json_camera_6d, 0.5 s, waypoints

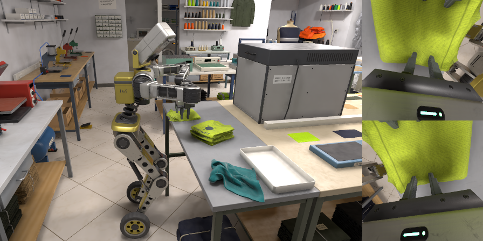R 23 -22 1579, -4 90 44, 97 -8 24, 30. L -8 -65 1682, 0 95 31, -97 8 -24, 31. Base. Camera 1457, 2 -93 -38
{"right": {"position": [0.023, -0.022, 1.579], "rotation": [-0.253, -0.432, 0.866, 0.967, -0.079, 0.243], "gripper": 0.030}, "left": {"position": [-0.008, -0.065, 1.682], "rotation": [0.250, 0.303, -0.920, -0.968, 0.082, -0.237], "gripper": 0.031}, "base": [0.000, 0.000, 0.000]}

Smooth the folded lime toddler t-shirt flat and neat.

{"right": {"position": [-0.007, -0.022, 1.584], "rotation": [-0.229, -0.436, 0.870, 0.972, -0.064, 0.224], "gripper": 0.030}, "left": {"position": [-0.034, -0.066, 1.688], "rotation": [0.229, 0.308, -0.923, -0.973, 0.068, -0.219], "gripper": 0.031}, "base": [0.000, 0.000, 0.000]}
